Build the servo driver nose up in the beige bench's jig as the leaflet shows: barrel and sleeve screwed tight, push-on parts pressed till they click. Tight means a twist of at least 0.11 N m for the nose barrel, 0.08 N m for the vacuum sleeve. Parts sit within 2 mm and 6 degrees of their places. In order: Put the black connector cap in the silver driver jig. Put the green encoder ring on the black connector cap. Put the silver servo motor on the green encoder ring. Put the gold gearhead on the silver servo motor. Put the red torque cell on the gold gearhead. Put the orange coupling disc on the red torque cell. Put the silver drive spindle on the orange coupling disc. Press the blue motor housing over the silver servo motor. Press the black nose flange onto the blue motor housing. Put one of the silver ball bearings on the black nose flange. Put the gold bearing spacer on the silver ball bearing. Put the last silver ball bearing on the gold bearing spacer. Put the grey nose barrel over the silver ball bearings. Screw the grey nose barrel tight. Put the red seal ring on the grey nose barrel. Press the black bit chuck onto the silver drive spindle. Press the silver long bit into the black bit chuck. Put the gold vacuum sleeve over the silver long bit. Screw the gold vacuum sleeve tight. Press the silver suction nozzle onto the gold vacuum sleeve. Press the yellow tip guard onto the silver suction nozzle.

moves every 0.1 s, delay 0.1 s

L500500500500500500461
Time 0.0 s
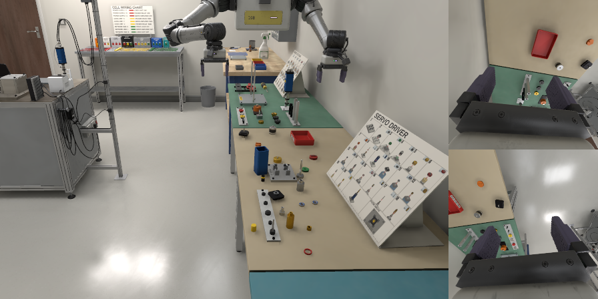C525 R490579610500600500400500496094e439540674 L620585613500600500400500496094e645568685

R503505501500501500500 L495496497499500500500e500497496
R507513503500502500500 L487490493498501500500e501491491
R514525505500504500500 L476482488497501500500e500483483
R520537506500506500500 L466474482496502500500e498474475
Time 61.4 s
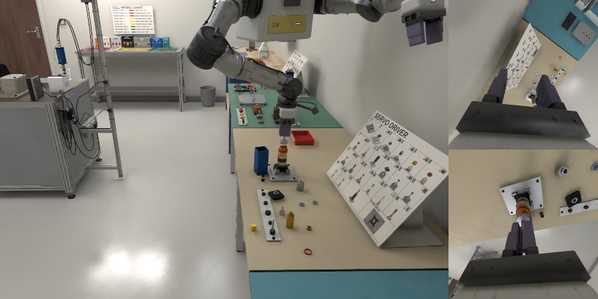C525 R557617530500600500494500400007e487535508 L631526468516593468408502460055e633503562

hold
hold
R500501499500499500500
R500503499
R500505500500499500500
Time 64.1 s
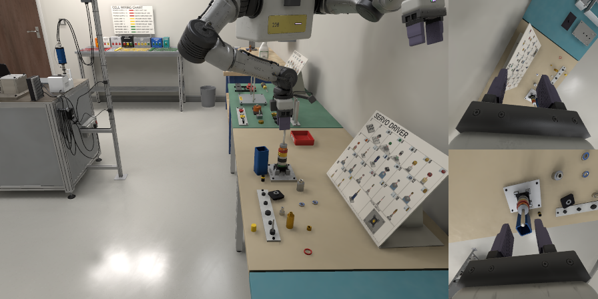C525 R554607530513599501503500400049e475529510 L631526468516593468408502460055e633503562

R478505504501492484500
R478511504502492484500
R482513504502492485500
R484515503502492485500
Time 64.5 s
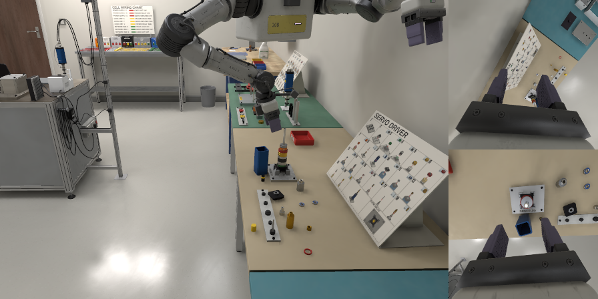C525 R545611532536593506516500401062e459527518 L631526468516593468408501460055e633503562

R484517504503492485500
R486518503504492485500
R489516502503494487500e498495500
R492515500501497492500e503498497
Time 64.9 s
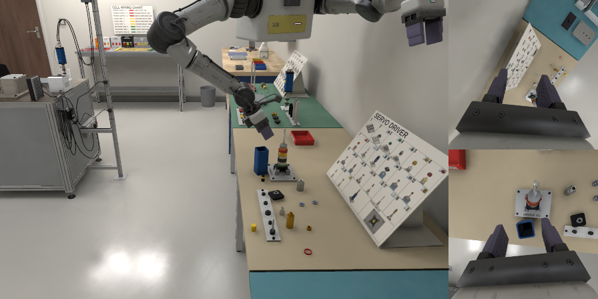C525 R539618533554583515527500404062e454525521 L631526468516593468408502460055e633503562

R495513500e503502498
R498508501e502504500
Re500501500
hold
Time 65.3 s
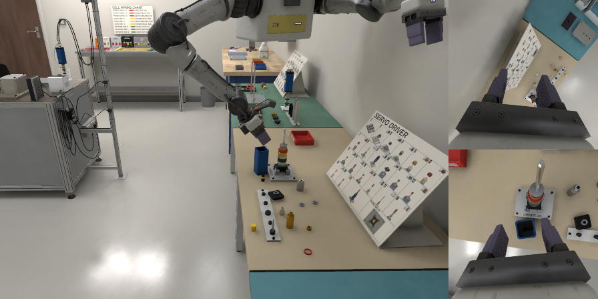C525 R538622533556582516528500404062e455526521 L631527468516593468408502460055e633503562

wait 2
R500500500
R500501500
R500504500500499500500
R500508500
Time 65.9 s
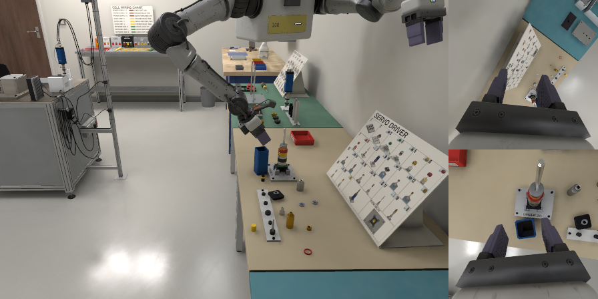C525 R538623533555582516528500404062e455526520 L631526468516593468408502460055e633503562

R500515500500499500500
R500520501
R500521501
R500518500
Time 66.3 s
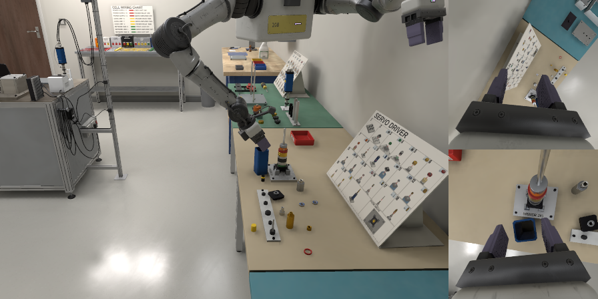C525 R538630534555582517529500404062e459531519 L631526468516593468408502460055e633503562

R499513500
R500508499
hold
R500501500
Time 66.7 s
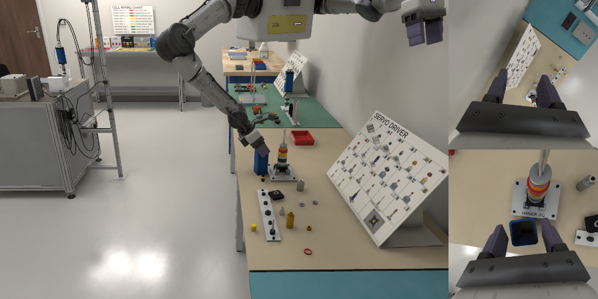C525 R538634533555582516529500404062e461533519 L631526468516593468408502460055e633503562

R500500500500500501470
hold
hold
hold
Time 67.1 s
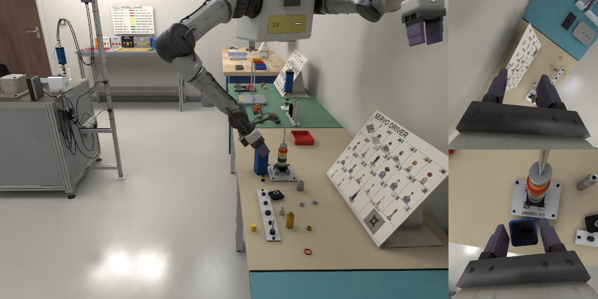C525 R538634533554582516529500404049e461533519 L631526468516593468408502460055e633503562

hold
hold
hold
hold
R500489500
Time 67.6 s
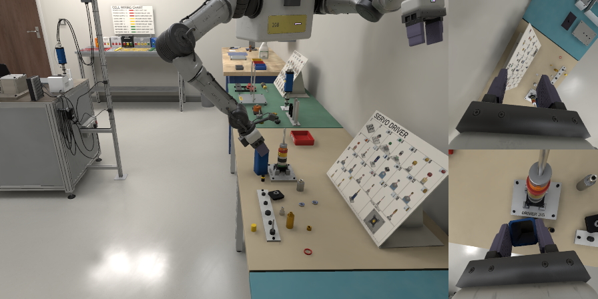C525 R538634533554582516529500404044e461533519 L631526468516593468408502460055e633503562

R500477500
R499462499500502500500
R500450500500503499500
R500445500500505499500
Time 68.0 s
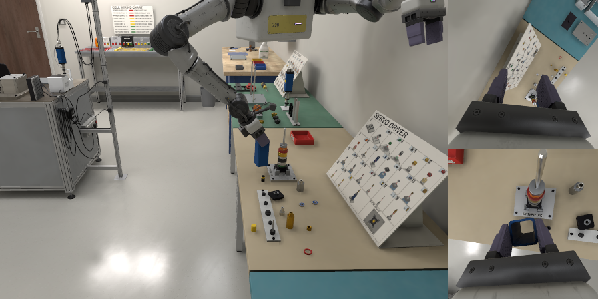C525 R538619533555582515527500404044e453525522 L631526468516593468408502460055e633503562

R500444499501507500500
R501445499501507500500
R504446499500507499500
R514451498500508499500
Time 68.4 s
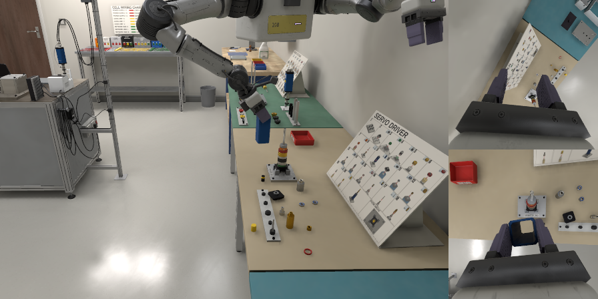C525 R538594533556582509516500401044e442514529 L631526468516593468408502460055e633503562

R527458496500509500500
R539474494500508500500
R543489494500507499500
R533500496500504499500
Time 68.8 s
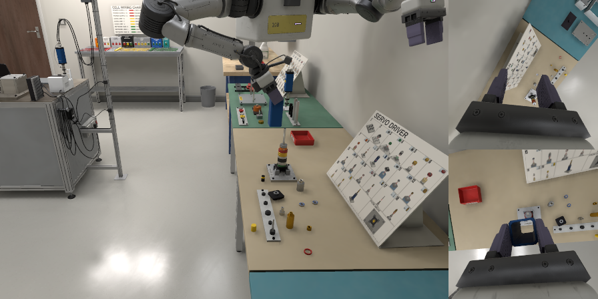C525 R553582531557582502504500400044e450516521 L631526468516593468408502460055e633503562

R518504498
R506504498500501500500
hold
R500500500
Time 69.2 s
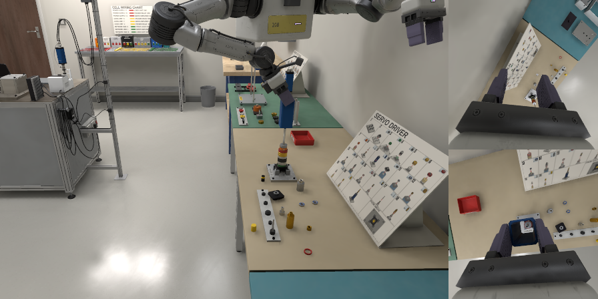C525 R558584530557582501502500400044e455519518 L631526468516593468408502460055e633503562

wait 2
R500503500
R500507500e502500498
R499514500
R499520500
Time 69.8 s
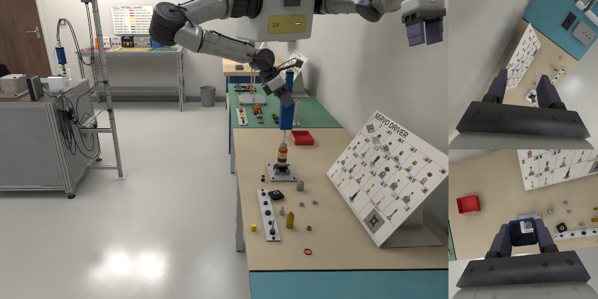C525 R558587530557582501502500400044e456519518 L631526468516593468408502460055e633503562

R500526501
R500528500
R500526500
R499522500
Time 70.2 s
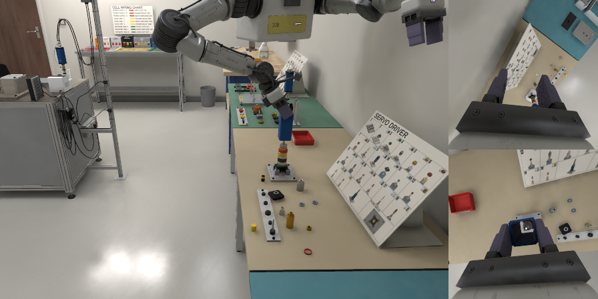C525 R558599530557582501502500400044e459525518 L631526468516593468408502460055e633503562

R500520500
R500519499
R500518500
R499518500
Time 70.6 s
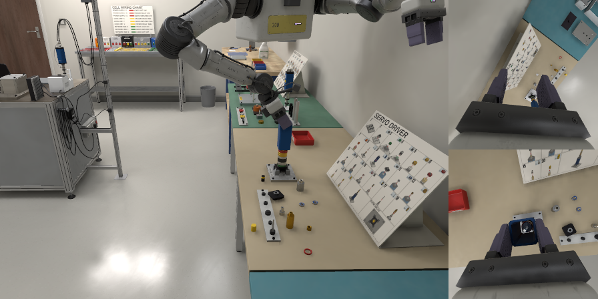C525 R558608530557582501502500400044e461530518 L631526468516593468408502460055e633503562

R499519500
R500519500
R500519500
R500519500
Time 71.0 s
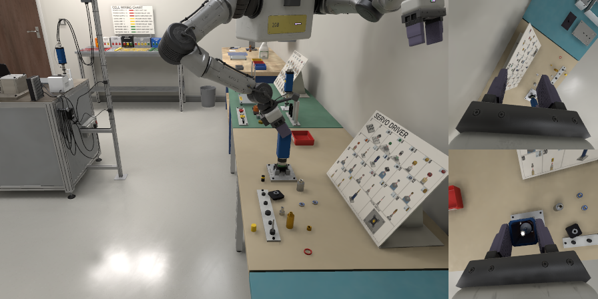C525 R558616530557582501502500400044e463535518 L631526468516593468408502460055e633503562

R499518500
R500517500
R500515500e506507500
R500513500
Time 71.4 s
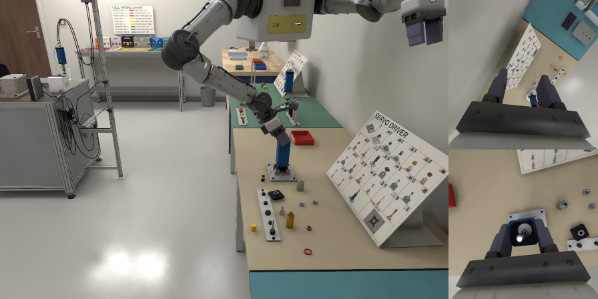C525 R558624530557582501502500400044e465539519 L631526468516593468408502460055e633503562

R499510500
R498509501
R498509502
R498511502
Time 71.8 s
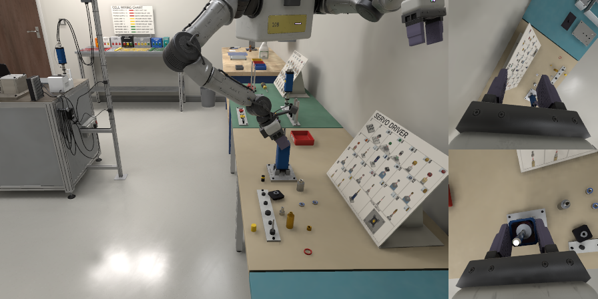C525 R558626530558582501502500400044e466540519 L631526468516593468408502460055e633503562

hold
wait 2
R499505501
R500502501500500501512
R500501500
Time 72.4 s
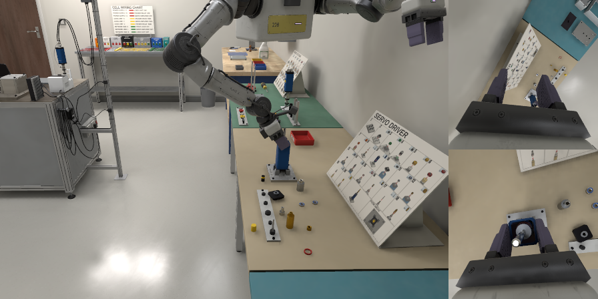C525 R558626530558582501502500400044e466541519 L631527468516593468408502460055e633503562

hold
hold
hold
hold
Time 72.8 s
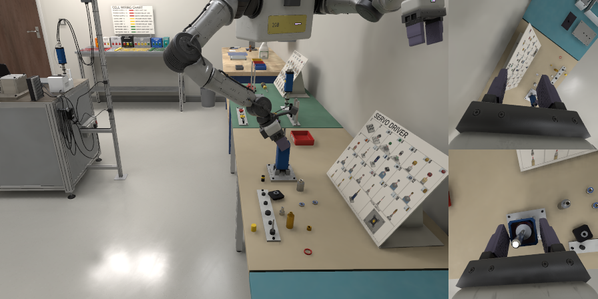C525 R558627530557582501502500400056e466541519 L631526468516593468408502460055e633503562

hold
hold
R500490500
R499478500500500500504
R497465498500499503500
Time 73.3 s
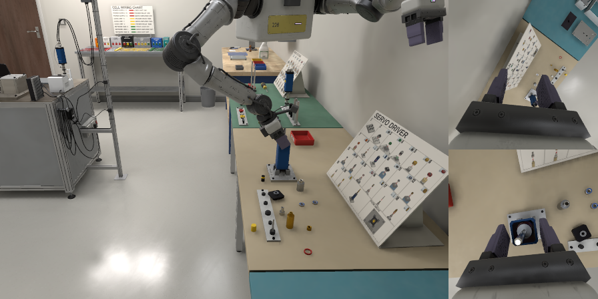C525 R558622530557582501502500400056e464538519 L631526468516593468408502460055e633503562

R493457494500497506500
R481466483500495510500
R469484472499494513500
R466501465499494513500e496472495
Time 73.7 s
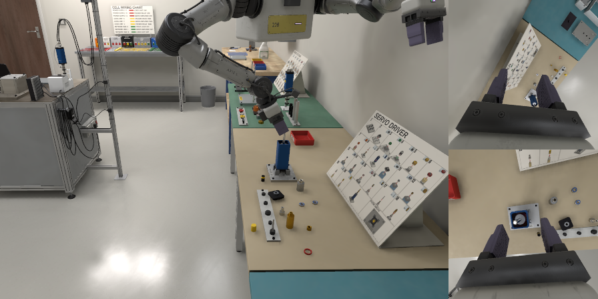C525 R550608523545589504508500400060e460523516 L631526468516593468408502460055e633503562

R470514461499495512500
R481525459499495513500
R493532459498494514500
R504535460498494513500
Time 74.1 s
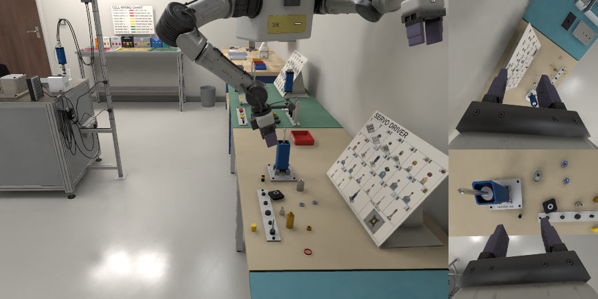C525 R541618506527596505517500401060e467520511 L631527468516593468408502460055e633503562

R509537463498495512500
R510540468497496511500
R510543472497496511500e551524491
R507545481497495511500
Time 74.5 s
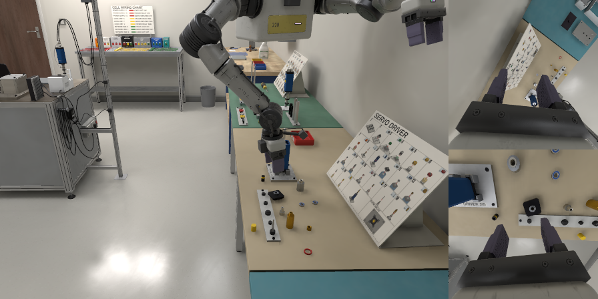C525 R545636491510599504524501403060e488529506 L631526468516593468408502460055e633503562

R504542489496496510500
R500533497497498506500
R499521500499499502500
R500509500
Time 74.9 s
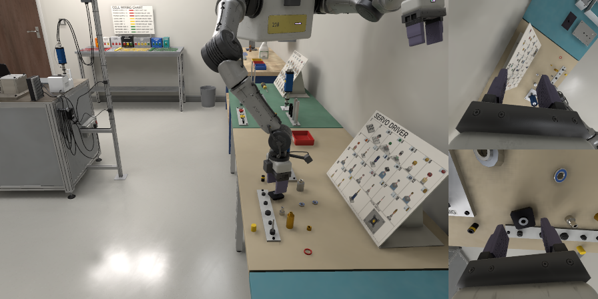C525 R546650488500600501528501404060e499539507 L631527468516593468408502460055e633503562

R500503500
hold
hold
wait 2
R501503500500497500500
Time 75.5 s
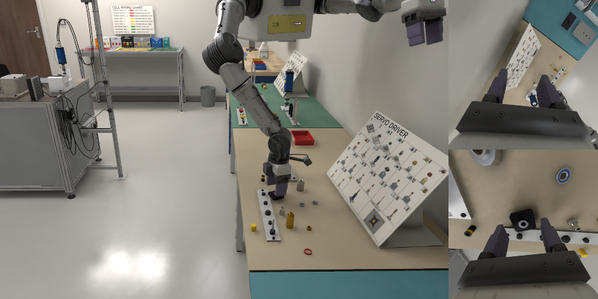C525 R546650488500600501528500404060e499539507 L631526468516593468408502460055e633503562

R501506500500495500500
R501510500500496500500
R500513500500497500500
R500511501500498500500
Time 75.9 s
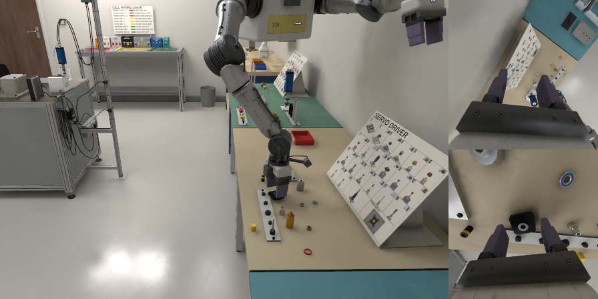C525 R546654488500600501533500406060e501543509 L631526468516593468408502460055e633503562

R500507500
hold
hold
hold
